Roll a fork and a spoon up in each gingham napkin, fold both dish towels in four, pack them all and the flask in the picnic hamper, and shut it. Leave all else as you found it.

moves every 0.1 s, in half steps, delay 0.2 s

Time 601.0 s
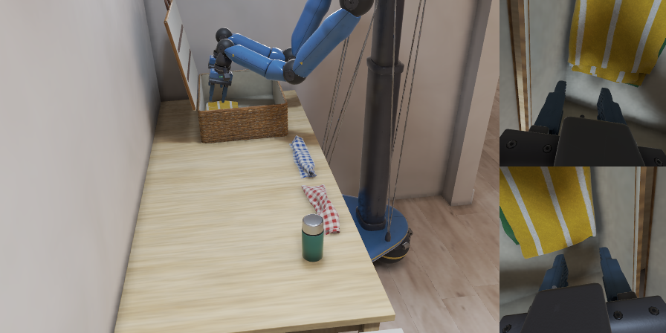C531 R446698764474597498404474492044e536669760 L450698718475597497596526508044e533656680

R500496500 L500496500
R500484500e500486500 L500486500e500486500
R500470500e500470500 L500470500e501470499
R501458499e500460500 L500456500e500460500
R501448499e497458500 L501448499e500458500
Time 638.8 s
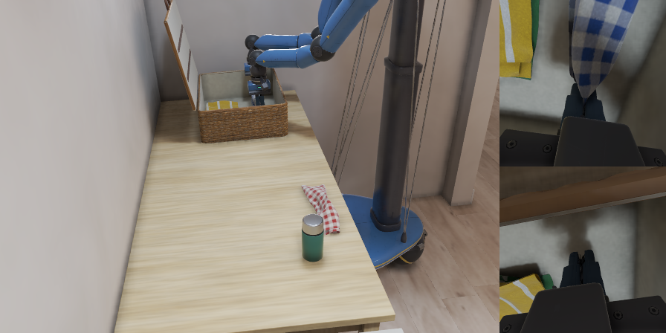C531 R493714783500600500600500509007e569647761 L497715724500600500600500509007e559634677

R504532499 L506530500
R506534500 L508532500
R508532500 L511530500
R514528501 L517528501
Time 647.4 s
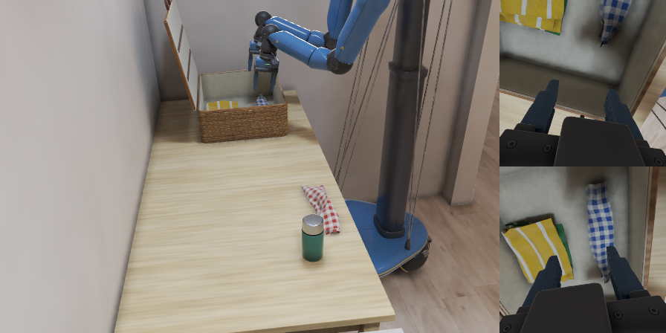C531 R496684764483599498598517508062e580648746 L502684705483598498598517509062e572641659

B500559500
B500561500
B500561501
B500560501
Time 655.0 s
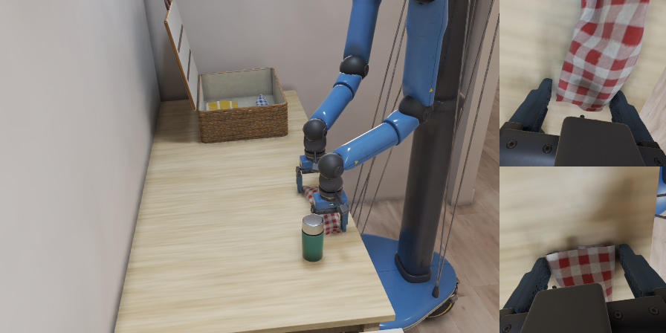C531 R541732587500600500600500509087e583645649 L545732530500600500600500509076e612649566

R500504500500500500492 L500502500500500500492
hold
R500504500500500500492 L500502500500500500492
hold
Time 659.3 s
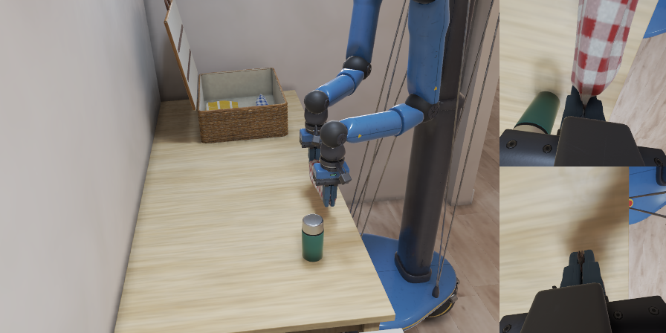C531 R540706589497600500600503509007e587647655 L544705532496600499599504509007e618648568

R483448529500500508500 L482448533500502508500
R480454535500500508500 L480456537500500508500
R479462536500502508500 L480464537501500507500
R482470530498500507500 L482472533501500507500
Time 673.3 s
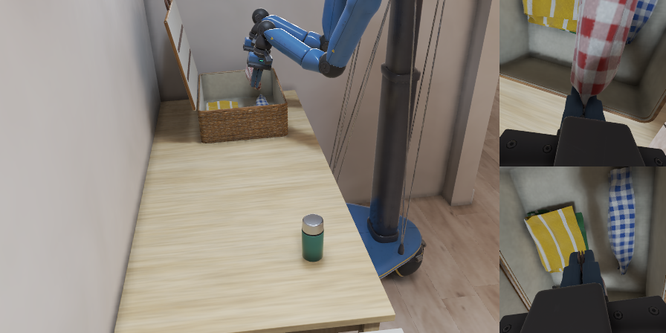C531 R488679762474596498596526507007e575649738 L492678705474597498596526508007e564641653

B501495500
B501494499
B501492499
B501491500
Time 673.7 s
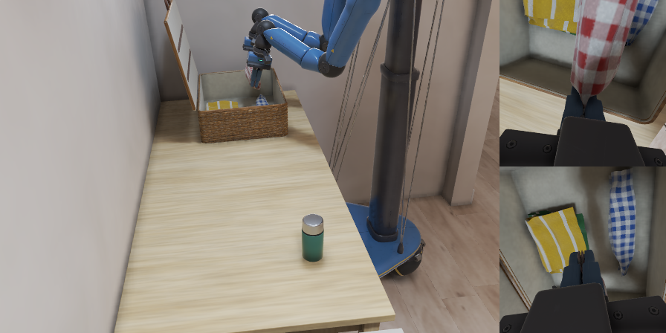C531 R487679763474596498596526507007e574649739 L492678706474597498596526508007e564641654

B501491500
B502491500
B502490500
B502490500
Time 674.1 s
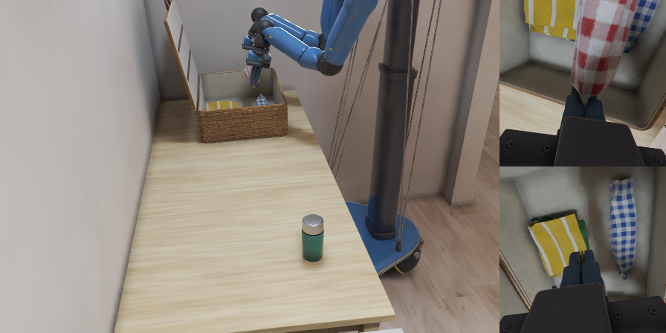C531 R487679767474596498596526507007e573649743 L491678710474597498596526507007e563641658

B501491500
B501491499
B501491499
B501493500
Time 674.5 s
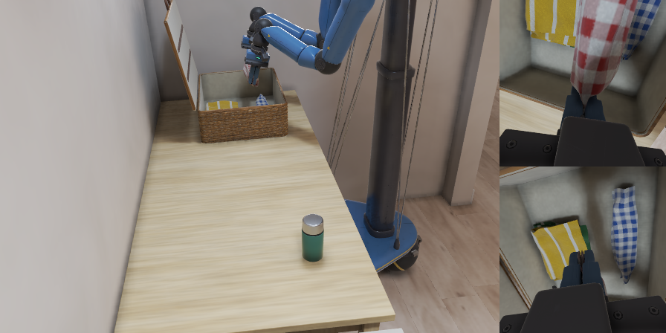C531 R485679771474596498596526507007e572649747 L490678714474597498596526507007e562641662

B501494500
B501495500
hold
B500499500
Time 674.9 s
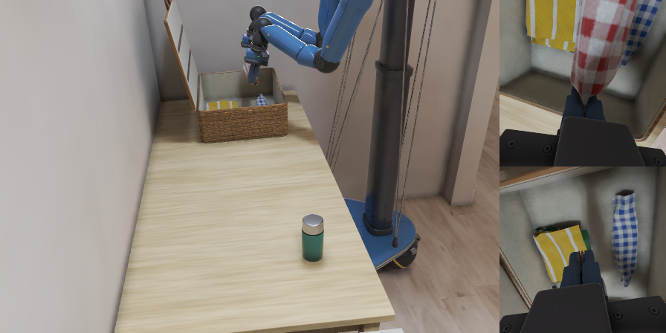C531 R485679775474596498596526507007e571649751 L489678718474597498596526507007e561641666

B500498500
B501497500
B501495500
B501493500
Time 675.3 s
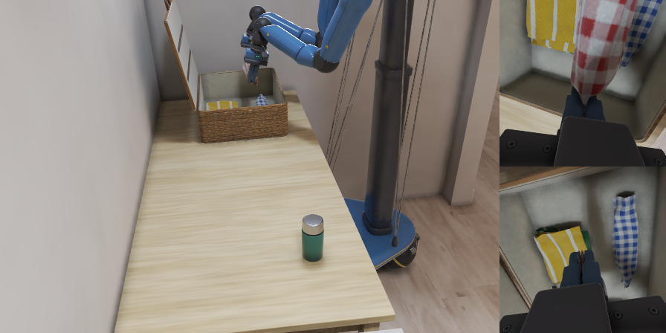C531 R485679775474596498596526507007e571649752 L489678718474597498596526507007e561641667

B501491500
B502491499
B501492500
B501494500
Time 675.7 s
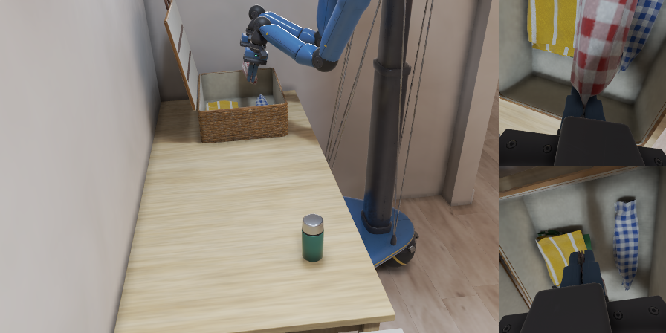C531 R484679779474596498596526507007e570649756 L488678722474597498596526507007e560641671

B501495500
hold
hold
hold
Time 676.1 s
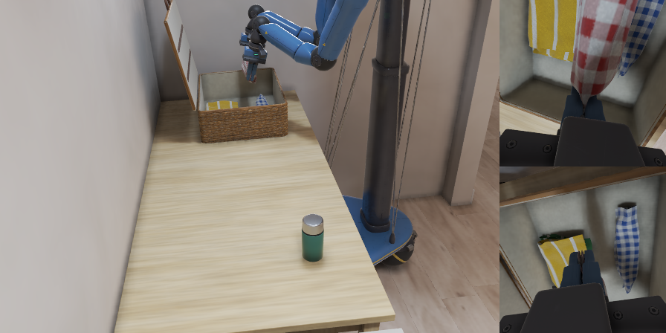C531 R483679781474596498596526507007e570649758 L488678724474597498596526507007e559641672

hold
hold
hold
R497510497499500496500 L497510500500500497500
R494522497499498493500 L494522497502500493500
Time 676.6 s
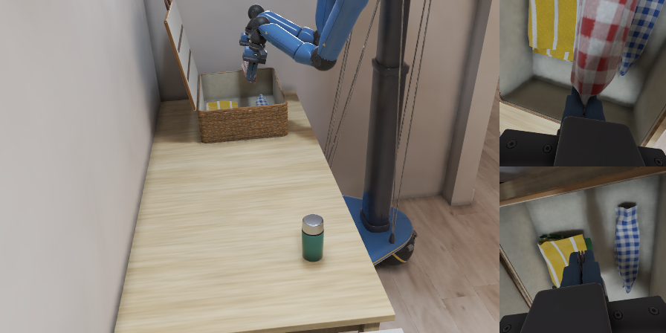C531 R483679781474596498596526507007e570649758 L488678724474597498596526507007e559641673

R490532495499498490500 L492534497502500490500
R487540495500498489500 L489542497502500490500
R489544497502498487500 L490546498503498489500
R492546497502498487500 L492546500502498487500
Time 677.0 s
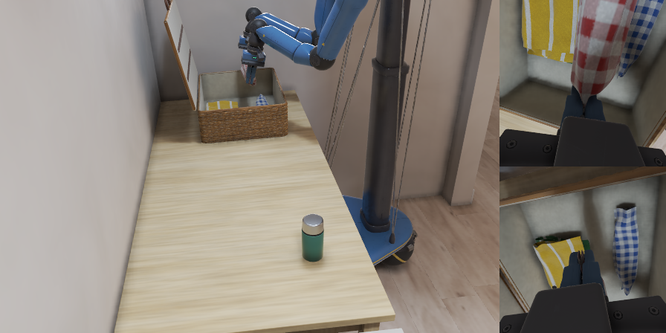C531 R482683781478598498597522508007e567648758 L487683724478598498597522508007e558641673

R493546495500498489500 L493544498500500489500
R494544497499500490500 L493544498502500490500
R494546497499500490500 L493544498503500492500
R494548497500500492500 L496544498502500493500
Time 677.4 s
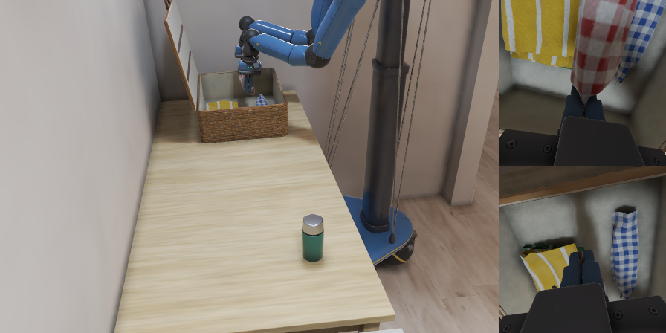C531 R479693781487599499599513509007e563648759 L484693724487599499599513509007e554639674

R497546497502500490500 L497544500500500492500
R500546497500500492500 L497544500502500490500
R497546497500500494500 L497546500502500493500
R499546499500500494500 L499546501502500496500
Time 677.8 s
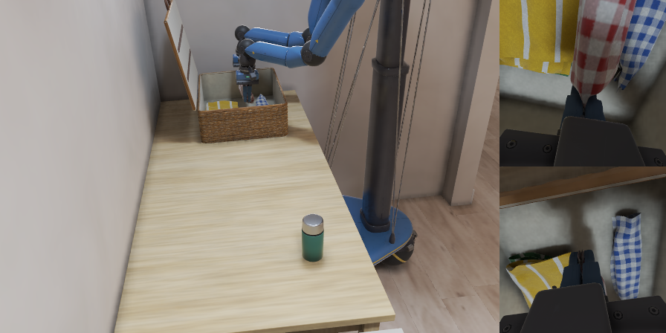C531 R478703780495600499599505509007e559647760 L483704723494600499599506509007e550637675

R501546499 L499544501
R501546499500500497500 L500544500501502499500
R501546499 L503546500500502497500
R504546499 L504544502
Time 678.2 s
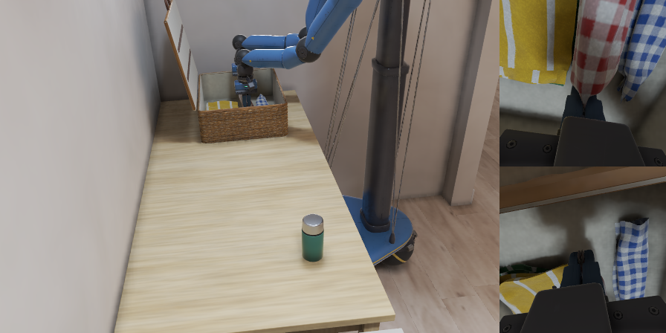C531 R478714780499600500600501509007e556646761 L483714723499600500600501509007e545634678

R510540499 L508538503
R516532499500500500500 L515532502
R520520501 L520520504
R521510499 L520508504
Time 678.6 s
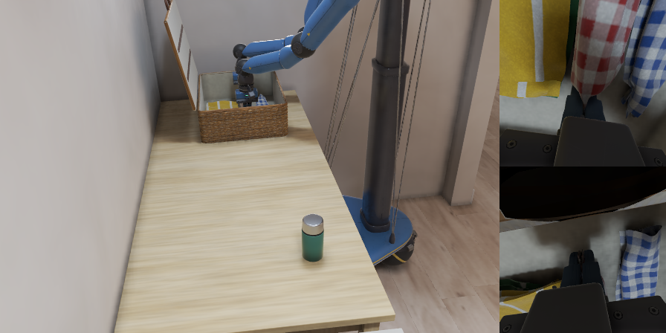C531 R479724780500600500600500509007e554646761 L484724723500600499600500508007e541630681

R513504499 L513502502
hold
R501500499
hold
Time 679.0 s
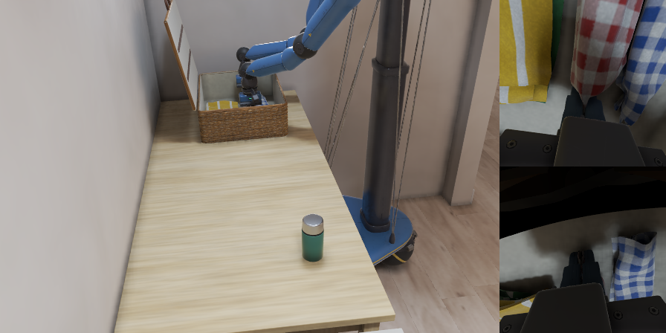C531 R482727781500600500600500509007e556647761 L487727724500600500600500508007e543632681

L499498501
hold
R503498497499500499540 L500498500501500499540
R503498497499500499540 L500498500501500499540
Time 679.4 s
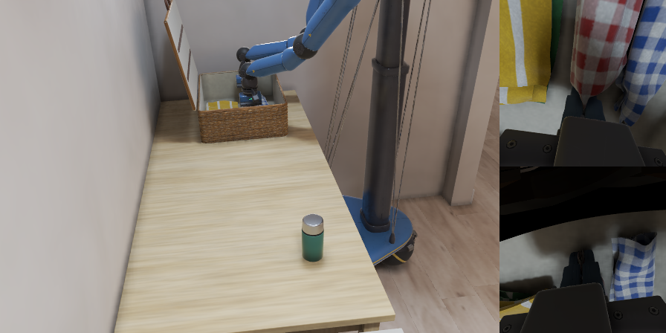C531 R482727781500600500600500509007e557647761 L487727724500600500600500508007e543632681

R500498497500500500540 L500498500501500501540
R499498499500500500537 L500498500500500500538
hold
hold
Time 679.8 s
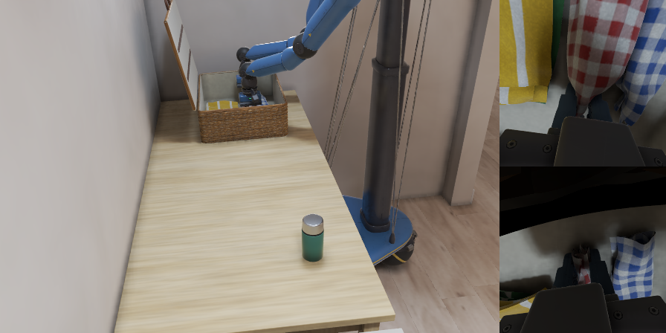C531 R483727780501600500600499509028e557647761 L487727724500600500600500508026e543632680

hold
hold
hold
hold
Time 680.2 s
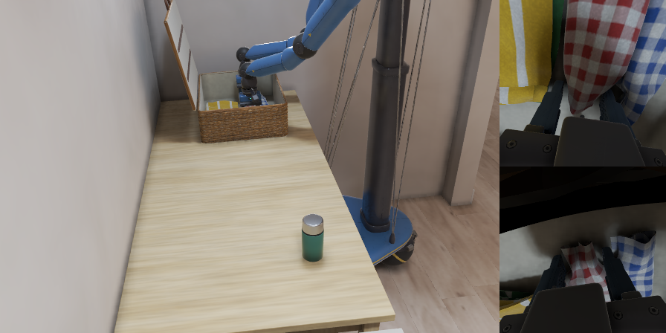C531 R482727780501600500600499509051e556646761 L487727724500600500600500508050e543631681

R500496500 L500496500
R499480501 L500480500
R499460501 L500460500501498501500
R500438500500500503500 L499438499
R501422499 L500422497500500503500
R500416497500500503500 L500416497500500503500
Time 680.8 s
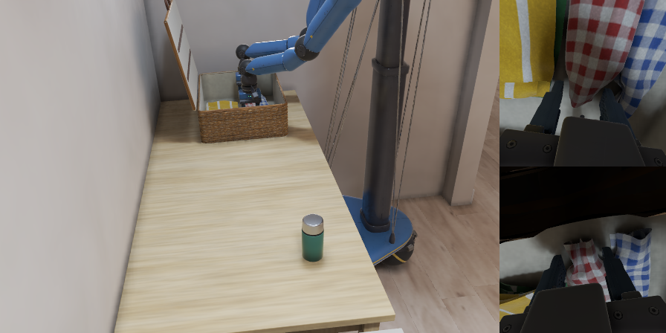C531 R482723781501600500600500509051e557647760 L487723724500600501600500509050e546634678

R499416499500500506500 L502416496498500504500
R500418497498500510500 L500416494498500510500
R502420496498500515500 L500418494498500515500
R505424493499500517500 L505424493498500518500
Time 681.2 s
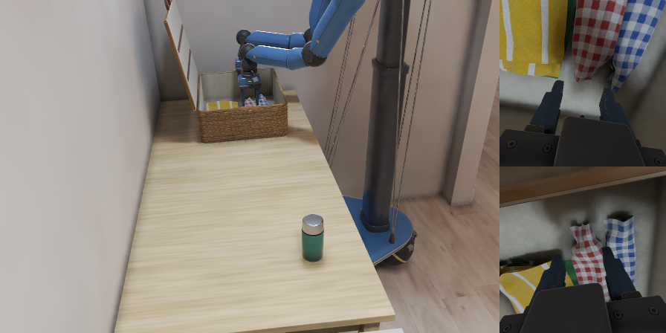C531 R482705780497600500600503509051e561647760 L487705723497600501600503509050e552638674

R510432491498500515500 L510432491498500518500
R510444491498500513500 L510446491497498514500
R507460493498500510500 L507460493498500510500
R503480497500500506500 L503478497500500506500
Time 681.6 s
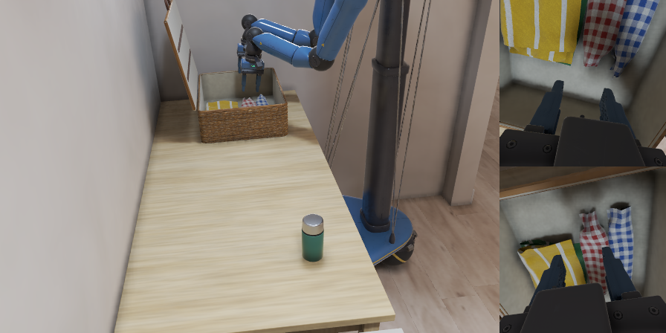C531 R483688779485599498598515509051e567648758 L488688722484599500598516509050e558641671

hold
hold
hold
hold
